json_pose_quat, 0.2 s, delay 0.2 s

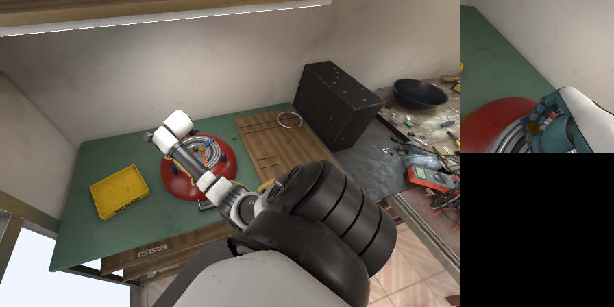R 543 -337 130, -1 -1 -100, 92 -40 -1, 16, tips 16 31 124, 24 62 125, 6 62 125, -10 41 57, -21 40 52. Base. Head -51 51. Camera 40 -62 732, 40 -49 -78, -78 -63 0
{"arm": {"position": [0.543, -0.337, 0.130], "rotation": [0.000, -0.836, -0.549, 0.005], "gripper": 0.016, "thumb": [0.016, 0.031, 0.124], "index": [0.024, 0.062, 0.125], "middle": [0.006, 0.062, 0.125], "ring": [-0.010, 0.041, 0.057], "little": [-0.021, 0.040, 0.052]}, "base": [0.000, 0.000, 0.000], "head": [-0.890, 0.888]}

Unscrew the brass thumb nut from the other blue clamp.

{"arm": {"position": [0.544, -0.337, 0.131], "rotation": [0.001, -0.531, -0.847, 0.001], "gripper": 0.001, "thumb": [0.015, 0.047, 0.119], "index": [0.023, 0.053, 0.122], "middle": [0.006, 0.054, 0.122], "ring": [-0.010, 0.042, 0.057], "little": [-0.021, 0.041, 0.051]}}
